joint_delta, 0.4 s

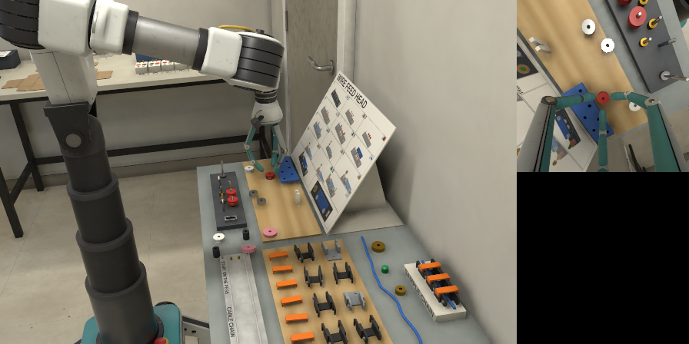R joints 73 6 -109 95 70 -72 -25, 463 127 41, 1 0 -100, -50 87 -1, 34, tips 0 -24 199, 20 12 200, -21 12 199. Torso joints 485. Camera 279 -1098 715, 11 87 -49, 99 -15 -5

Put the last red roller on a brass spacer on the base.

R497499498497498503498496t500502500i497498499m504498499
